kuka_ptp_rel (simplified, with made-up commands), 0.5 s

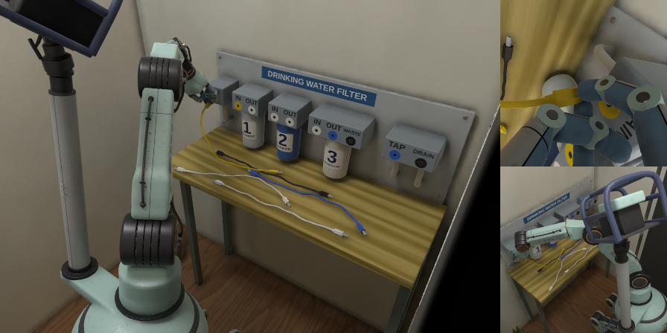R joints -40 26 70 -35 58 61, 566 329 189, 49 -9 -87, 86 -12 50, 16, tips 0 29 102, 8 -2 142, -9 5 143. Torso joints 114. Base. Camera -407 -548 821, 66 47 -58, 57 -82 -1

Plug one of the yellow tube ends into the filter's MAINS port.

PTP_REL {A1 2.17, A2 -6.22, A3 16.10, A4 2.93, A5 -17.94, A6 -16.18}
GRIP(0.7)
SET_thumb({thumb_x 0.0, thumb_y -1.1, thumb_z -1.9})
SET_base({forward -0.3, left 0.0, turn_left 0.02})
